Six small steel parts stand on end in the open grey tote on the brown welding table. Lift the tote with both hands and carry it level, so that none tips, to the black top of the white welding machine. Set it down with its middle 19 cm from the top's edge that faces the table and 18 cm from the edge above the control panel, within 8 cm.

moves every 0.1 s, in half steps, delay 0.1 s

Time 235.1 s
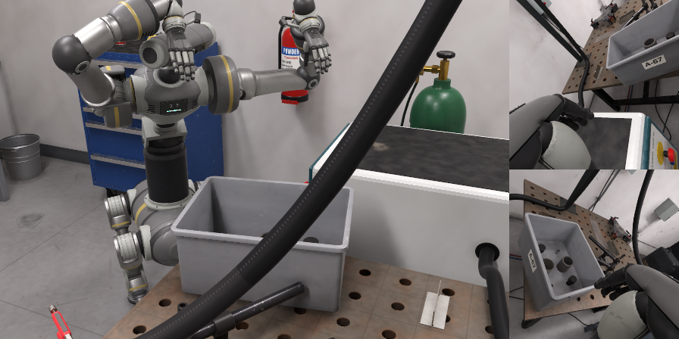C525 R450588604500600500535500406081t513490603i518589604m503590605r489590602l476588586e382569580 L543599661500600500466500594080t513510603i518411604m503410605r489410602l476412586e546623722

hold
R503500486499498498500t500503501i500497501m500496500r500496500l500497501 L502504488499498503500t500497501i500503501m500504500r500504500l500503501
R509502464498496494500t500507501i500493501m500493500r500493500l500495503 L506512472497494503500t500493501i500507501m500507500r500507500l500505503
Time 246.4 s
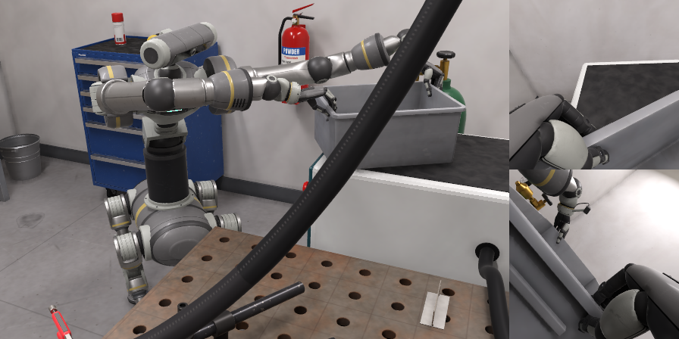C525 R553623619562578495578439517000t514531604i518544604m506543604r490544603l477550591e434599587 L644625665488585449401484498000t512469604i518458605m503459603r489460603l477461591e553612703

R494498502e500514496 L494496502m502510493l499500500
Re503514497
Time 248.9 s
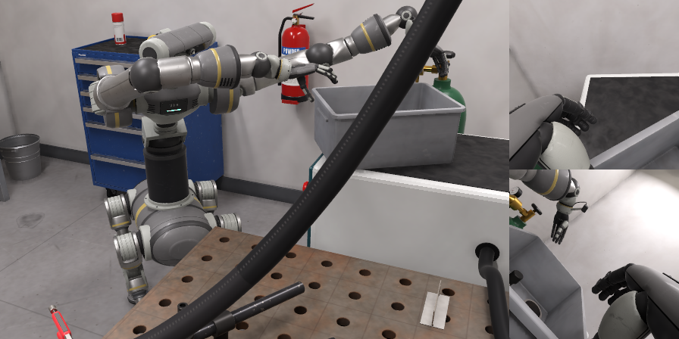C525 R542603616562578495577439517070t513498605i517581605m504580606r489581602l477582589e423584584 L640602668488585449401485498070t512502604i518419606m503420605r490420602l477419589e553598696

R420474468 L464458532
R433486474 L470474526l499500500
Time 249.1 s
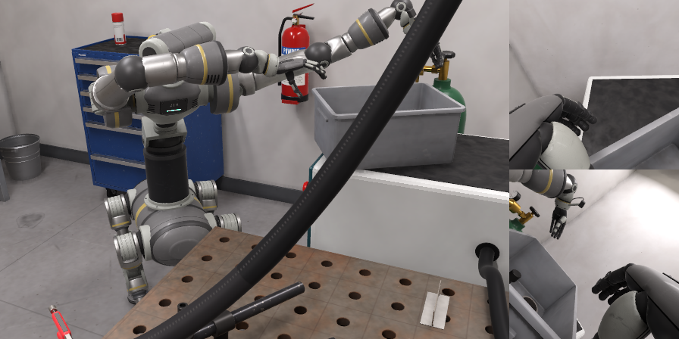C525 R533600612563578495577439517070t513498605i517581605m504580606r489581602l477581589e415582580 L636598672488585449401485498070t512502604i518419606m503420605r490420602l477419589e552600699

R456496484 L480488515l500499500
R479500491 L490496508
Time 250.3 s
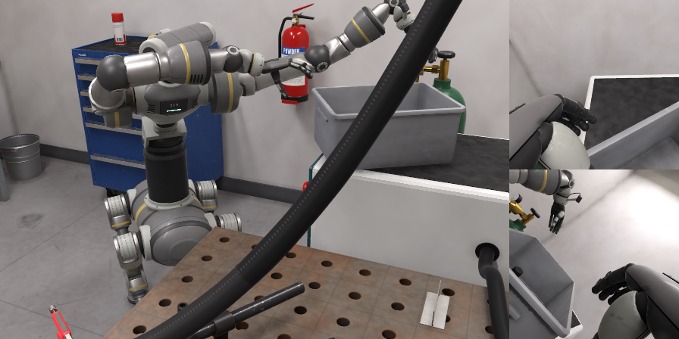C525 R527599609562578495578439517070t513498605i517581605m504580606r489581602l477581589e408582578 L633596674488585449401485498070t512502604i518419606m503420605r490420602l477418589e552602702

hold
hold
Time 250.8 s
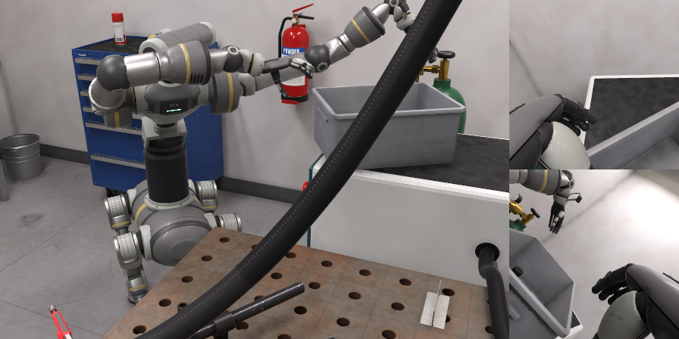C525 R527599609562578495578439517070t513498605i517581605m504580606r489581602l477581589e408582578 L633596674488585449401485498070t512502604i518419606m503420605r490420602l477418589e552602702

done
